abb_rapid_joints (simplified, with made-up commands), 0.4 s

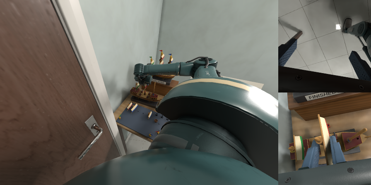R joints 59 80 -71 106 -134 87 -77, 426 -534 203, 17 -56 -81, -95 -30 0, 23. L joints 81 132 -135 136 51 -53 15, 76 426 76, -1 1 -100, -1 -100 -1, 110. Torso joints 486. Base. Head -49 41. Camera 85 -63 622, 49 -57 -66, -75 -66 0
T_ROB_R: MoveAbsJ [58.7,79.6,-71.3,106.0,-133.9,87.0,-77.1], v10, fine, tool0;
T_ROB_R: g_MoveTo 22.6;
T_ROB_L: MoveAbsJ [81.2,132.3,-134.9,136.4,50.7,-53.1,15.3], v10, fine, tool0;
T_ROB_L: g_MoveTo 110.0;
Set_torso [486.1];
Set_base [0.0,0.0,0.0];
Set_head [-48.9,41.4];

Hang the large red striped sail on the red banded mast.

T_ROB_R: MoveAbsJ [55.1,77.8,-73.2,103.5,-136.7,82.8,-74.2], v100, fine, tool0;
T_ROB_R: g_MoveTo 18.8;
Set_base [-0.2,0.0,0.0];
